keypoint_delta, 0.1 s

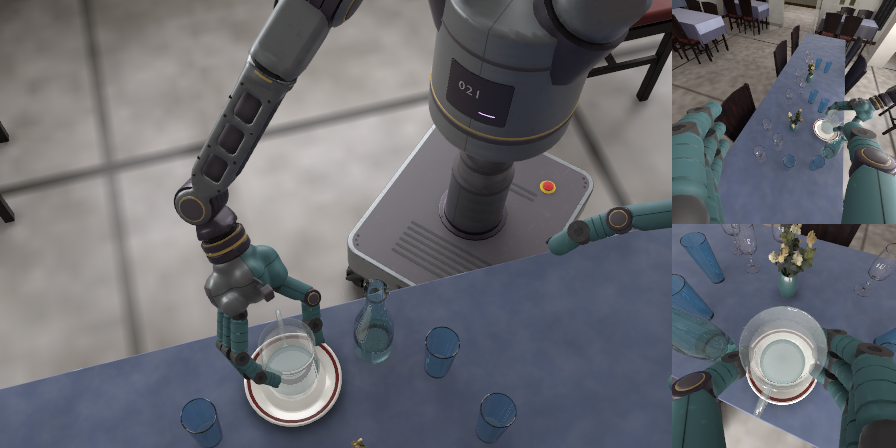R -123 1449 568, 39 74 -55, -80 -2 -60, 97, tips 0 -66 231, 37 51 234, 0 60 234, -37 58 234. L 369 992 453, -73 51 -46, -56 -6 83, 202, tips 0 120 232, 37 -117 234, 0 -117 234, -37 -117 234. Camera 1591, -2 86 51, 100 2 0

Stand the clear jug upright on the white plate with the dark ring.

R499513499487501492512499508t500525496i500486497m500488498r500488498 L500500500499500500499500500
